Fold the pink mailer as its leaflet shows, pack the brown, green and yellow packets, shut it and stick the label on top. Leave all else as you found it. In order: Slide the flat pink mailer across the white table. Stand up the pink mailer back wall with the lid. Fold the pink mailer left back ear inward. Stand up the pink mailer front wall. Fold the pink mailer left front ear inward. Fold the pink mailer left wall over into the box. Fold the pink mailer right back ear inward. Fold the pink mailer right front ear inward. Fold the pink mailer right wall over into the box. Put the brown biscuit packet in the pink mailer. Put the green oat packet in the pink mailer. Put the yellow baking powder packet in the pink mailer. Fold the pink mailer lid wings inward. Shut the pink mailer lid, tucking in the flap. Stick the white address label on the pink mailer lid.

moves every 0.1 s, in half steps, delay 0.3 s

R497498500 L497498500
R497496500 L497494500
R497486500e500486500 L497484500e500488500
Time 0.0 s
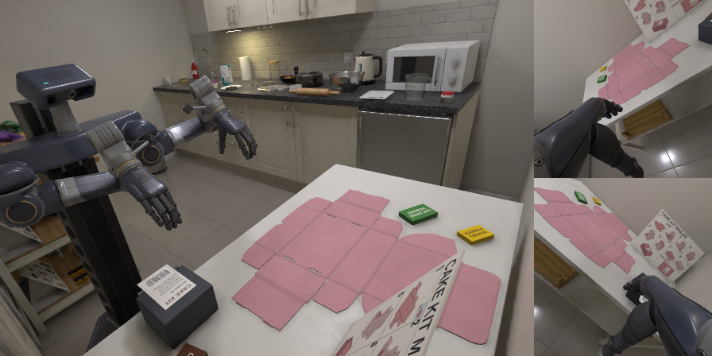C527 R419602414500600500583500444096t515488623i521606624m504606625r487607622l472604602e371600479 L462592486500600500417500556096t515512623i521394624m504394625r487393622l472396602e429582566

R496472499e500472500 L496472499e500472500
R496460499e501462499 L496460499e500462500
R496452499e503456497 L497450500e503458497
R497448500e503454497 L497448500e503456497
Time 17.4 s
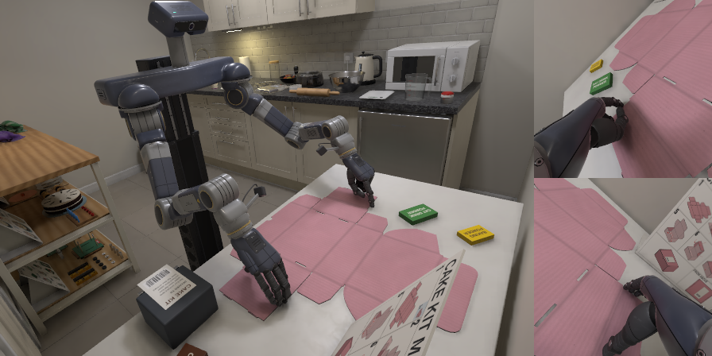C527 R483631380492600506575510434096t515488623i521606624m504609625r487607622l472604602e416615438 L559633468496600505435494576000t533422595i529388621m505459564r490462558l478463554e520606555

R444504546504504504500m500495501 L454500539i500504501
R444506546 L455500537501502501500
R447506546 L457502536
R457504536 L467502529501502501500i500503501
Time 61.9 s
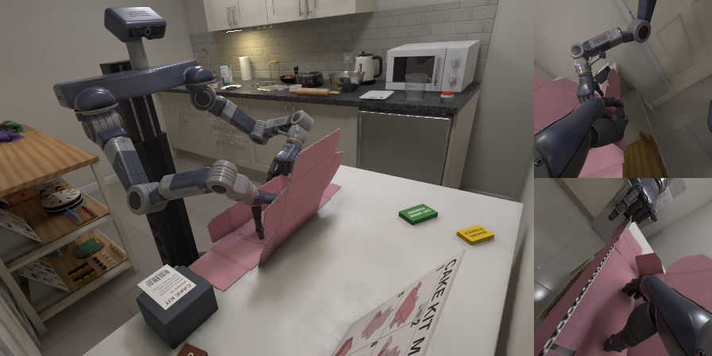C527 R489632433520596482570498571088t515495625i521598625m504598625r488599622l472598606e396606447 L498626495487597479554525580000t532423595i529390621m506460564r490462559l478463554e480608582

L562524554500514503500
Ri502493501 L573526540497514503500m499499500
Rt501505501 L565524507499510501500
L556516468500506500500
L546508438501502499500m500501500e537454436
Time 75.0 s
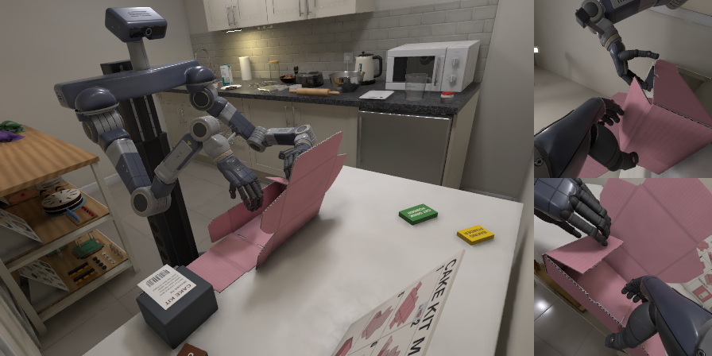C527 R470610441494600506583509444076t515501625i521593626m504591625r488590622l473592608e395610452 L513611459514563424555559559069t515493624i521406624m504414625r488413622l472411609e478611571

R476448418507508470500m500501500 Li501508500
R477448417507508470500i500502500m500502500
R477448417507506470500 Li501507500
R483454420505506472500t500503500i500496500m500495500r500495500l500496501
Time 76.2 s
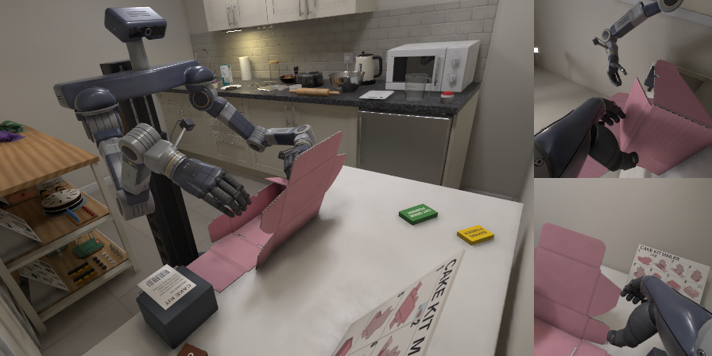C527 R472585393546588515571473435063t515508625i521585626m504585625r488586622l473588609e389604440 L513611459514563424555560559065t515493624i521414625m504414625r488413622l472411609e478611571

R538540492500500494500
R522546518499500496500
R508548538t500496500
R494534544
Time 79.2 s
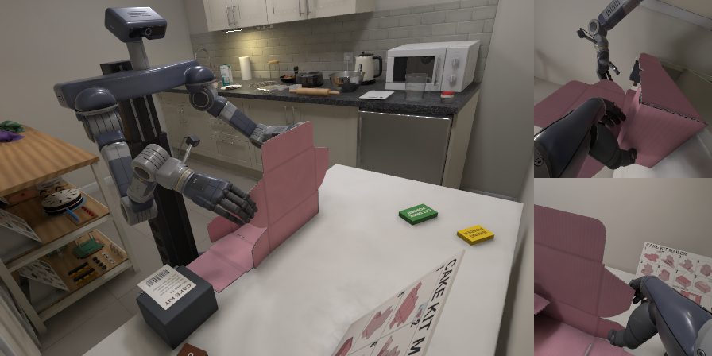C527 R473596402552584516570469436063t515508624i521585626m504586625r488586622l473588609e385614449 L511617457525573437563538568052t515486624i521420625m504419625r488419622l472417610e483606571

R503498489 L500514503520500483500i500505500m500503500
R501498487 L501516504520500483500t501496500i500505500m500503500r500503500l500503500
R498484482 L503516506519500480500t500495500m500503500r500503500l500503500
R495472476 L503516506517500477500t500495499i501504500m500503500r500504500l500503500
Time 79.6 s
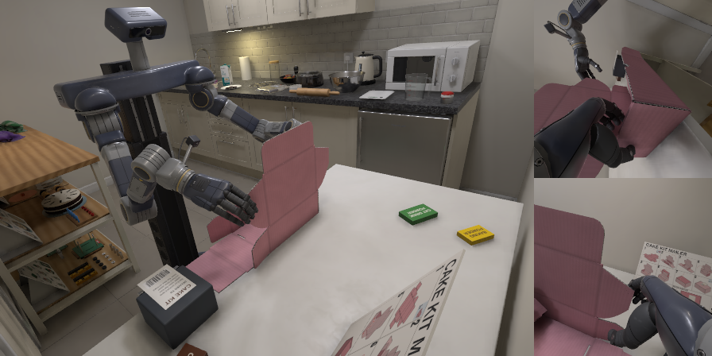C527 R473596401552584516570469436063t515508624i521585626m504586625r488586622l473588609e386614448 L512620457535577447567520572044t515481624i521423625m504421625r488425622l472423610e486602571

R493468476 L501514504515500476500t500496499i501504500m500503500r500503500l500503500
R491468478 L501514504517500477500t500504500i501501500r500497500l500497500
R494478486 L501508504511500486500t500505501
L500502503t500505501
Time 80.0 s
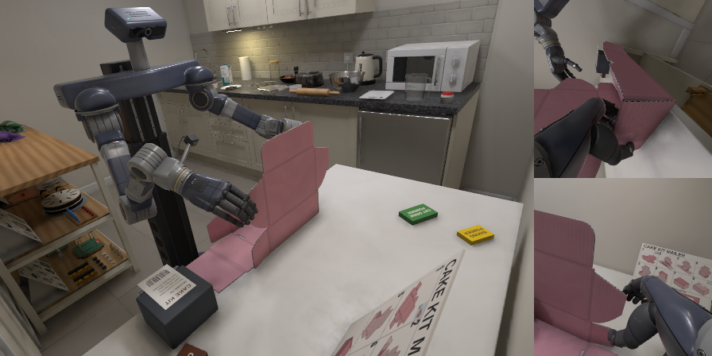C527 R473592397552584516570469436063t515508624i521585626m504586625r488586622l473588609e387610445 L513623458547578458568499573035t515476624i520426625m504425625r488429622l472427609e489598570

hold
R499498501 Lt500500501
R497490494 L501502504504500493500t500499500i500501500
R497478486 L502510507511500483500t500499500
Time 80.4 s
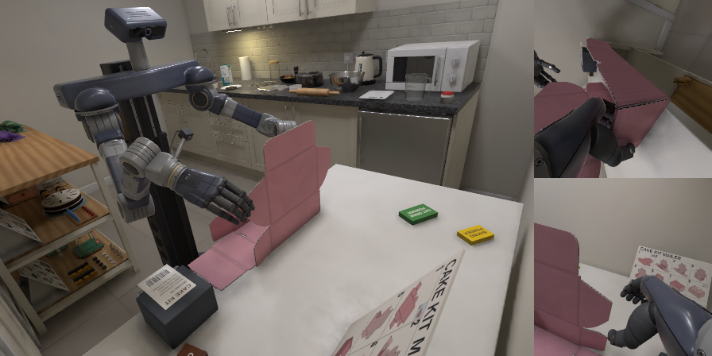C527 R472588393552584516570469435063t515508624i521585626m504586625r488586622l473588609e388607442 L513625459555575464567486573038t515480624i521426625m504427625r488426622l472424610e491596568

R497478486 L502510507511500486500
Li500502500
hold
hold
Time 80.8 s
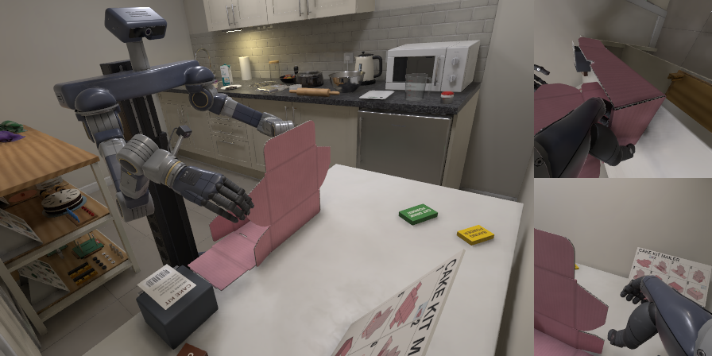C527 R472585391552584516570469436063t515508624i521585626m504586625r488586622l473588609e388605441 L514626460561572467566477572038t515480625i521426625m504427625r488426622l472424610e491595568

L499504501499500499500
Li500501500r500502500l500501500
Lm500504501r500506500l500504500
hold
Li501500500m500505500r500506500l500504500
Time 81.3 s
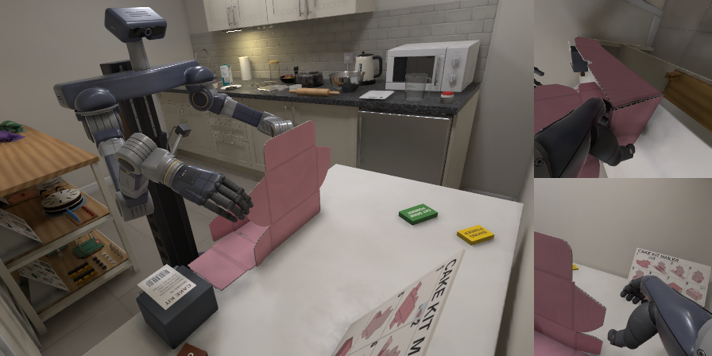C527 R472585391552584516570469436063t515508624i521585626m504586625r488586622l473588609e389604440 L514626460561572468566476571038t515480625i521427625m504427625r488426622l472424610e492594568

Lm500506500r500506500l500505500
Lm500506500r500506500l500505500
Lt501497500i500501500m500501500r500503500
L499504501t502480495i499510498m500504497r500499500
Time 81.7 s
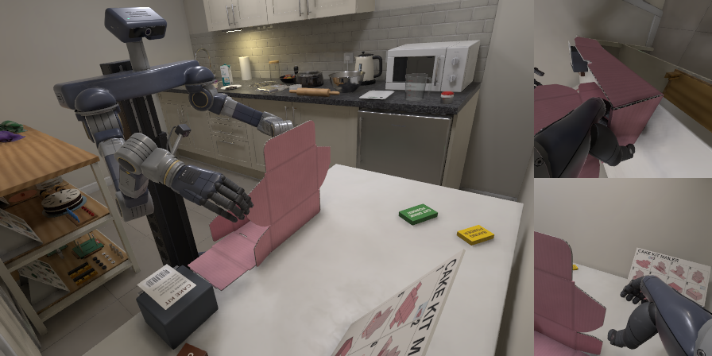C527 R472585391552584516570469436063t515508624i521585626m504586625r488586622l473588609e389604440 L514626460561572468566476571036t515480625i521426625m504432625r488433622l472429610e491594568

Lt504466489i499517496m500508496
Lt504463484i499522493m500512495
Lt504469487i499522493m500512495
Lt503470487i499523493m501514495r500502500l501503500
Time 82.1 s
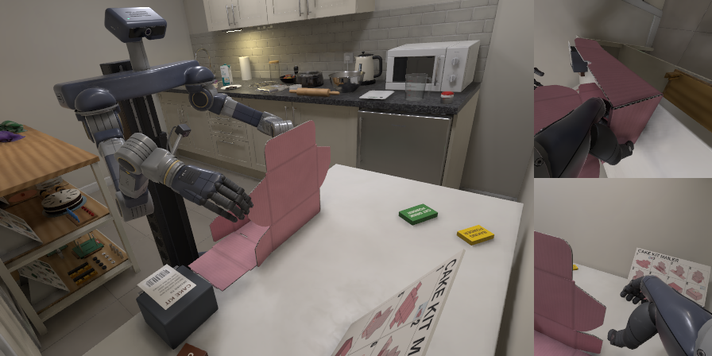C527 R472585391552584516570469436063t515508624i521585626m504586625r488586622l473588609e389604440 L514626460561573468566476571025t515471623i521428625m504434625r488436622l472433610e492594568

Lt503480491m501512496r500504500l501505500
Lt502479490i500517494m501512496r500505500
L500502500t502478489i500517494m500513495r500504499l500504500
Lt502476489i500518494m500513495r500503499
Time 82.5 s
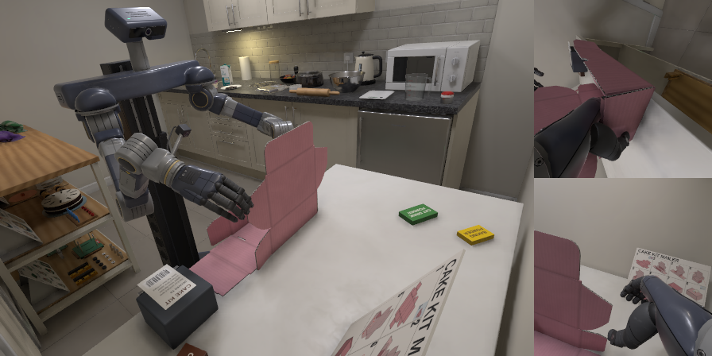C527 R472585391552584516570469436063t515508624i521585626m504586625r488586622l473588609e389604440 L514626460561572468566476571004t516458620i520438623m504440623r488436622l472435610e491595568

hold
Lt503475488i500518493m501514494r500502500l500502500
Lt503473487i500519493m501514494r500503500l500503500
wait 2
L503502503496500504500
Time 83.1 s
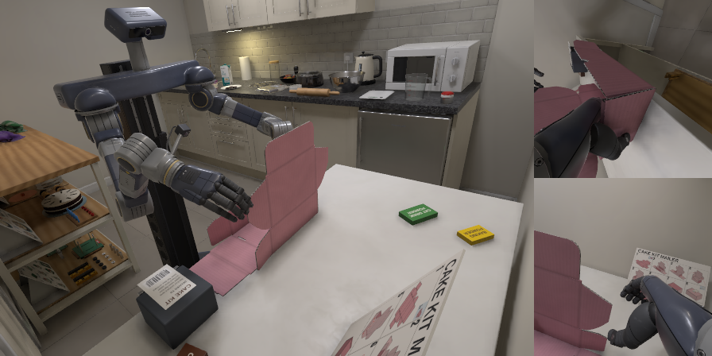C527 R472585391552584516570469436063t515508624i521585626m504586625r488586622l473588609e389604440 L514626460561572467566476571004t515460621i519440624m505442624r488443621l473441610e491595568

L503502503489500511500
L503500503485500516500t502472486i501519492m500515493r500501500
L503500503483498514500m500515492r500505498
L503500503487498510500
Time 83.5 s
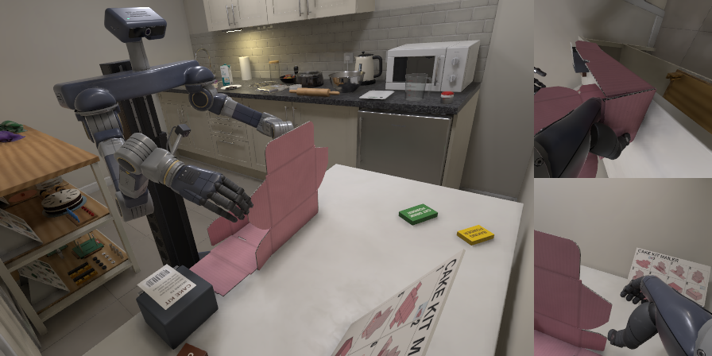C527 R472585391552584516570469436063t515508624i521585626m504586625r488586622l473588609e389604440 L514626460559573465567480572004t515460622i519440624m505443625r488444621l473443610e491595568

Lt502473486i499518492m501516492r501507497
hold
hold
L499504501
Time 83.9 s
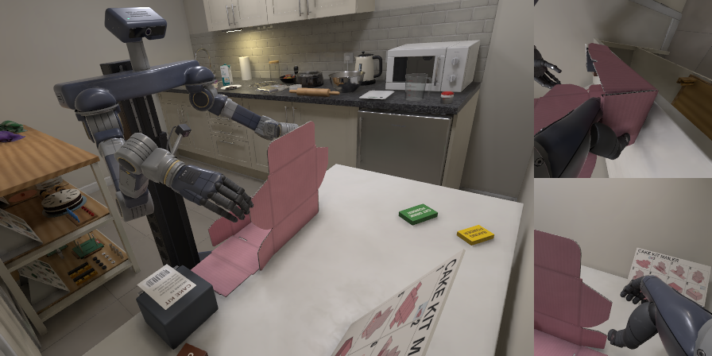C527 R472585391552584516570469436063t515508624i521585626m504586625r488586622l473588609e389604440 L514626460553574459568492573003t515460622i522441624m504442625r487444622l473443610e488600571

L499510501t500479491i497513495m497511495r501506497
L499516501t499486495i498509497m497509496r500505498
L499524501t499490497i498507497m498508496r500504498
L501530501t500493498i500506498
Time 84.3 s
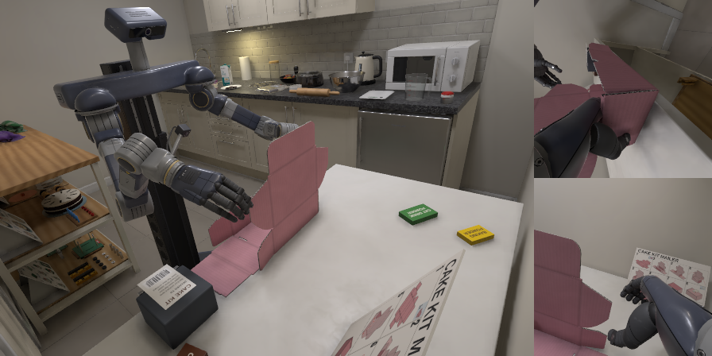C527 R472585391552584516570469436063t515508624i521585626m504586625r488586622l473588609e389604440 L514626460553573458567493573003t515460622i522441624m506443625r488444621l473443610e488600571

L501534501t501493498i500504498m501508496r501503499
L501534504t504490496i500502499m501503499r500501500
Lt504490497
Lt504491497i500501500
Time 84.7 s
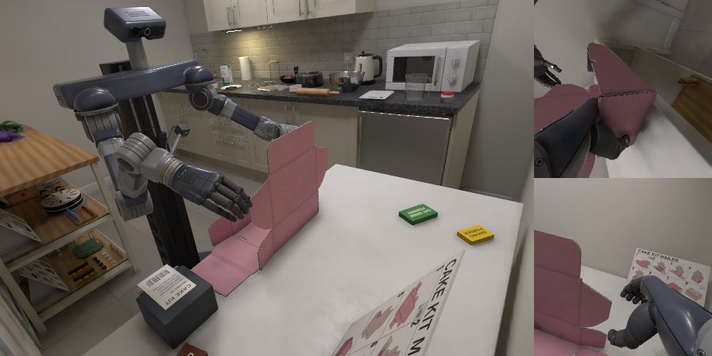C527 R472585391552584516570469436063t515508624i521585626m504586625r488586622l473588609e389604440 L514627460553574458567494574005t512463623i521442624m504444624r487445621l473443610e487601571

Lt504492498
L503528503
Ll500501500
R500500503499500501500t500496500i500504500m500504500r500504500l500503499 L503526503t504488496i499504499m500504499
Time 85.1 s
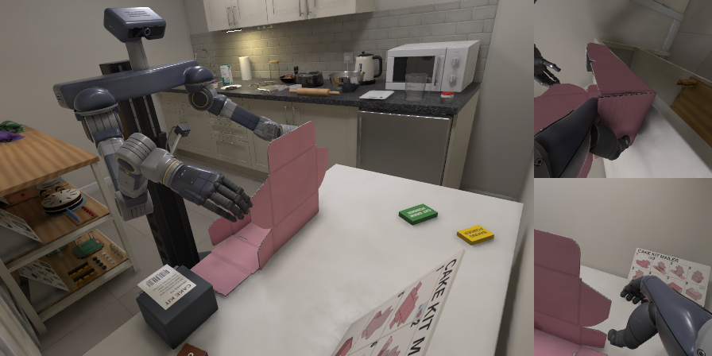C527 R472585391552584516570469436063t515508624i521585626m504586625r488586622l473588609e389604440 L514628460552575459567494574006t512463623i521442624m504444624r487445621l473443610e488601571

R489502511490496510500t500488500i500513500m500512500r500512500l500510496 L503524503t505476490i499510496m500508497r501503499
R475504520483492520500t500481499i500517500m500520500r500516500l499516493 L503520503t507465481i499516493m500511495r501504498
R471502525481492523500 L503516503t507465481i499516493
R471502525478492523500i500508499r500508500 L503512503t507465481i499517493m501512495l500501500
R469504526479492524500r500505500 L503510503
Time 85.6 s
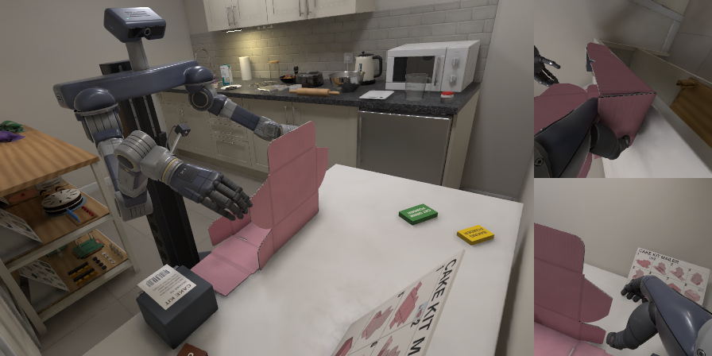C527 R470585392547587512573469439079t515500624i521594626m504594626r488594622l473595607e388605440 L514628460552575460567493574004t513463623i520443624m504444625r487445621l472444610e488600571

R469504526481492523500 L503506503i501517493
R469504526481490523500 L503502503
R471504525481492523500 L501500501
R482500516487496513500
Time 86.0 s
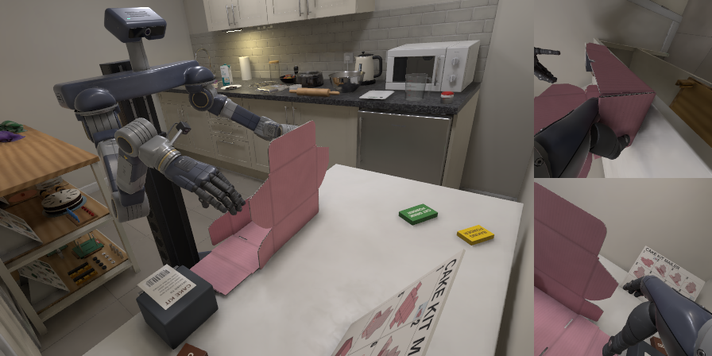C527 R462587397530595500581474448096t515488623i521605625m504606625r488606622l472605602e386605439 L514628460552576460567493573003t513462623i518443624m505444625r488445621l472444610e488600571

R496500507496498504500
R499500501
hold
hold
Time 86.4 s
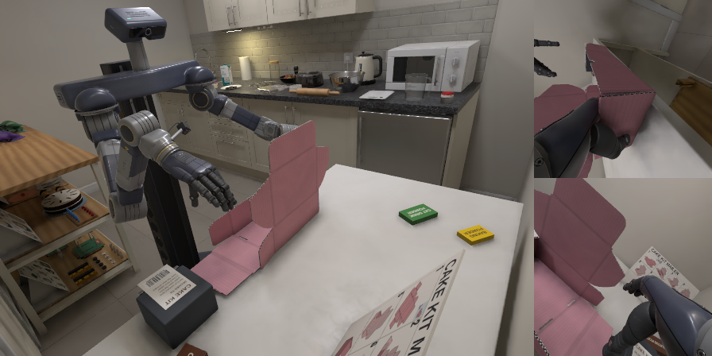C527 R457587401519598490586478454096t515488623i521604625m504606625r488606622l472605602e384605438 L514628460552575460567493574003t514462623i520443624m505444625r488445621l472445610e488600571

Rt518511503i501506498m500503500r500501500
Rt546537497i502517492m500512497r499508497l499502499
Rt558566480i504531481m500528492r498516493l496507495
Rt538585460i504531477m501535484r497524488l492513490
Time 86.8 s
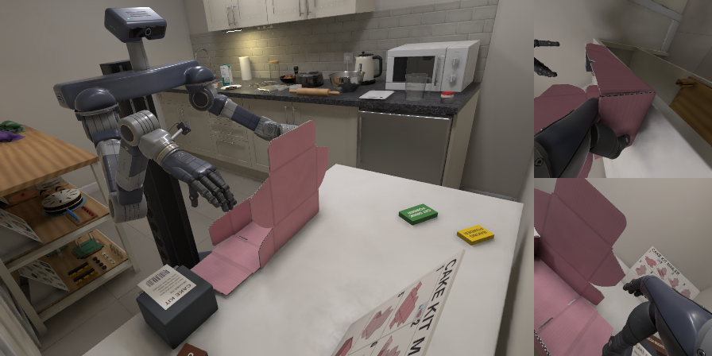C527 R457588401519598490587479454096t516488623i521604625m504606625r488607622l472605602e384605438 L514628460552575460567493574003t514462623i520443624m505444625r488445621l472445610e488600571

Rt498580454i503519484m501528484r496525484l491514487
Ri502508492m501516488l493511489
Rt482521489i501504495m500507494r498510491l496505494
Rt491504500i501502498m500495504
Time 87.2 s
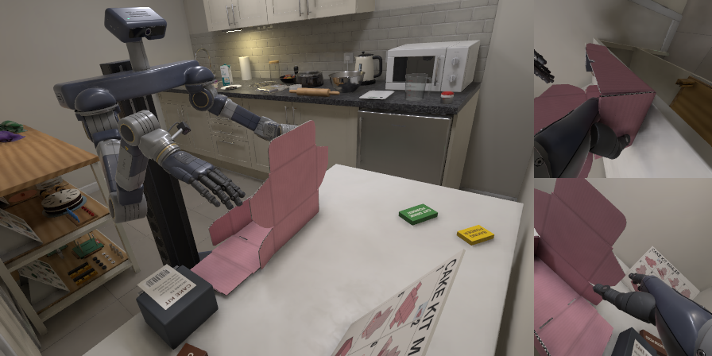C527 R457588401519598490586479454056t581567595i525636606m504640614r485628612l466613596e384605438 L514628460552575460567493574003t514462623i520443624m505444625r488445621l472445610e488600571

Rt493494509i502492507m500447521r501476515l500494504
Rt489487514i503479515m500401498r505421513l506457515
Rt481481515i503480514m501405455r507400474l514424493
Rt480486509i501486508m502448440r506430440l515430459
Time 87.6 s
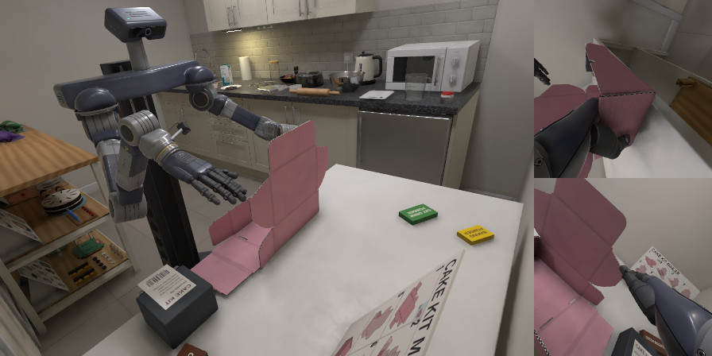C527 R457588401519598490586479454026t559601577i526638603m505645610r483641602l461619590e384605438 L514628460552575460567493574003t514462623i520443624m505444625r488445621l472445610e488600571

Rt486490506l516468450
Rt494496501i500498500m500500487l505496470
Rt498497500m500500496l499500491
R497502500500498500500t499498501m500500498r500500498l500500497 L503502503
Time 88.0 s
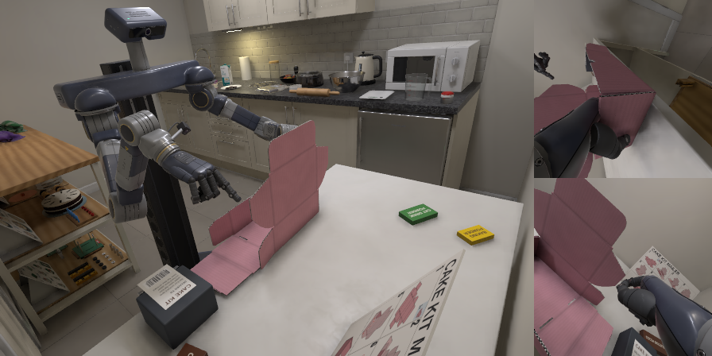C527 R457588401519598490586479454000t537582594i529612622m505540572r490537571l478538573e384605438 L514628460552575460567493574003t514462623i520443624m505444625r488445621l472445610e488600571

R487516490500486500500t500498500i501503498 L504502513496504499500e500500511
R477532481501472501500 L506502523
R471538475500466500500t500500499 L503502525499504499500t505466481i500518492m500512494r500502500
R470538474500466500500i500503498 L500502523499504499500
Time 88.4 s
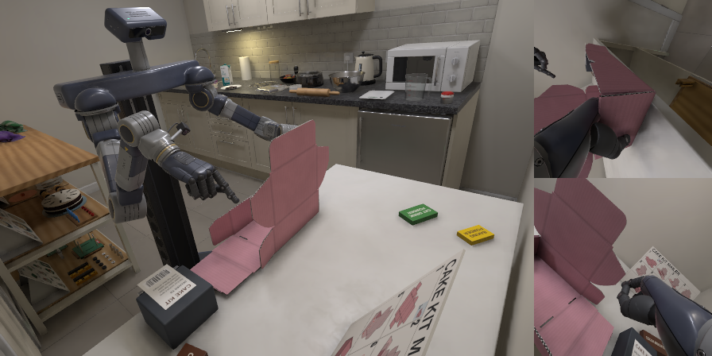C527 R456588400519598490588479456000t533579595i528607624m505540564r491538559l478537555e384605438 L514628460552575459568493573003t514462623i520443624m505444625r488445621l472445610e488600571

R470538474500468500500 L503502520
R473536476500470500500 L503502517
R484522488500482500500 L500502511499502499500i502519491r500503499
R494506497501494499500
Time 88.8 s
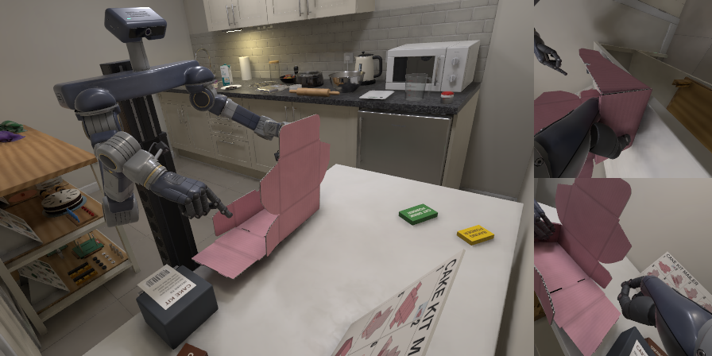C527 R450597394520598495596480480000t533578594i528607624m505540564r491538559l478537554e378607437 L515628465551575458569493572003t514462623i518442624m504445625r488447621l472445610e487601575

hold
hold
R503504500497498500500 L499500501499498499500t502473488i504516493m501508496
R506508497497496500500 L497498500t500490497i502505499m500503499r500501500
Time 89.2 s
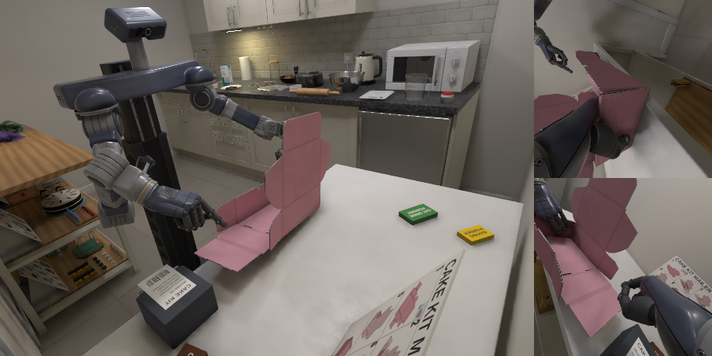C527 R448601392521598498597479491000t533578594i528606624m505540564r491538559l478537554e376607436 L515628467551575457570493571003t514462623i516442624m504445625r487449620l472445610e487601577

R507510496500496500500 L497498500499496499500t500501500i499499500m500499500r500499500l500499500
R508510494500496500500 L499496501499496499500t500501500i498498500m500498500r500498500l500497500
R508510494500496500500 L497494503499496499500t500502499i499496500m500497500r500497499l500496500
R507510496500494500500 L497494503499496499500t500502499i498495500m500496500r500496500l500495500
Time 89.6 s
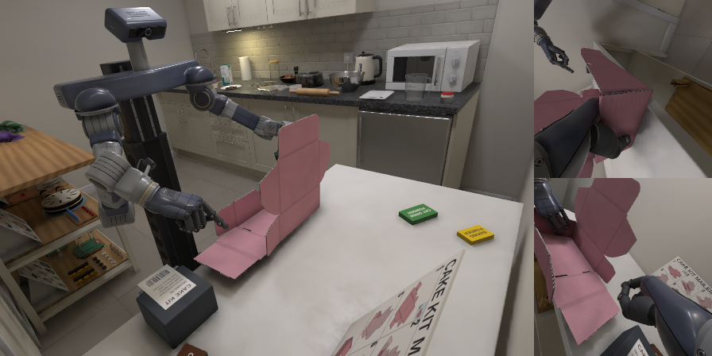C527 R449602391521598498598479493000t533578594i528606624m505540564r491538559l478537554e376607437 L515628467552575458569493573005t514463624i519442624m504445625r487448621l472445610e487601577

R507510496500494500500 L497494500497496500500t501513500i500486501m500488500r500486500l500486500
R506510494500496500500 L497490500499496501500t501507501i501493501m500493500r500489501l500493500
R506510494500496500500 L496466501503498506500t501512501i503487501m500490500r501489500l500490500
R507512496500496500500 L496440501509498511500t500515501i502483501m500489500r501487501l500484500
